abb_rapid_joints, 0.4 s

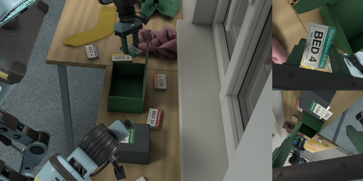R joints 85 63 -30 114 111 -84 97, 465 -246 236, 11 67 -73, -72 -45 -53, 110. L joints 112 69 -81 114 91 -74 1, 495 303 103, 17 -26 -95, -69 -72 7, 47. Torso joints 341. Base. Camera 499 -869 1070, 2 70 -72, 100 4 6
T_ROB_R: MoveAbsJ [85.2,63.2,-30.4,114.4,111.1,-84.4,96.7], vmax, fine, tool0;
T_ROB_R: g_MoveTo 110.0;
T_ROB_L: MoveAbsJ [112.1,68.8,-80.7,113.9,91.0,-74.5,1.2], vmax, fine, tool0;
T_ROB_L: g_MoveTo 46.9;
Set_torso [341.1];
Set_base [0.0,0.0,0.0];

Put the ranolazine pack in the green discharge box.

T_ROB_R: MoveAbsJ [85.4,63.1,-30.4,114.5,111.1,-84.5,96.8], vmax, fine, tool0;
T_ROB_L: MoveAbsJ [118.3,53.6,-83.6,119.8,84.0,-85.2,48.8], vmax, fine, tool0;
T_ROB_L: g_MoveTo 43.1;
Set_torso [340.3];
Set_base [-0.2,0.2,0.0];
